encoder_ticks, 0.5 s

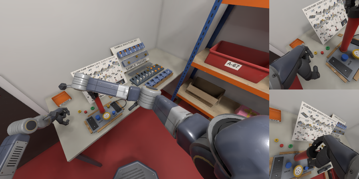R joints -11 68 -63 62 23 -89 69, 584 93 1000, -1 0 -100, 99 -15 -1, 50, tips 15 14 124, 23 79 126, 6 79 126, -10 40 66, -22 39 60. L joints 76 46 -83 88 57 -54 14, 526 286 892, 1 -34 -94, -100 -3 0, 19, tips 17 -23 106, 17 -71 108, 6 -43 74, -10 -40 66, -21 -39 60. Torso joints 638. Base. Camera 109 -23 1498, 64 -21 -74, -31 -95 0
1924,2824,1336,2749,2304,1038,2836,50,15,14,124,23,79,126,6,79,126,-10,40,66,-22,39,60,2909,2575,1102,3054,2699,1433,2204,19,17,-23,106,17,-71,108,6,-43,74,-10,-40,66,-21,-39,60,638,0,0,2048

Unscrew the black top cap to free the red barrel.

1686,2932,1423,2339,2242,879,3206,50,15,14,124,23,79,126,6,79,126,-10,41,66,-22,39,59,2908,2575,1103,3056,2698,1432,2206,20,16,-22,107,17,-72,108,6,-43,74,-10,-40,65,-21,-39,60,638,0,0,2048
